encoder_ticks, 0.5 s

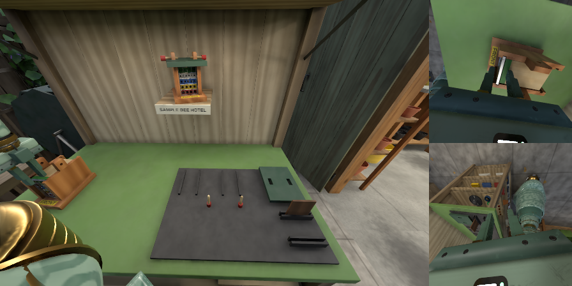R joints 115 78 -98 87 -96 111 -155, 462 -423 1039, 1 47 -88, -76 -57 -31, 31. L joints 100 129 -85 87 -130 117 39, 102 715 982, 0 0 -100, 87 49 0, 26. Torso joints 285. Base. Head 34 34. Camera 161 49 1339, 68 46 -57, 56 -83 0
3358,2930,930,3041,959,3313,283,31,3186,3515,1077,3043,572,3377,2488,26,285,0,0,2048,2432,2440

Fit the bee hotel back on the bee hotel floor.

3360,2930,930,3041,957,3315,283,31,3111,3515,1188,3056,574,3457,2464,26,284,0,0,2048,2432,2441
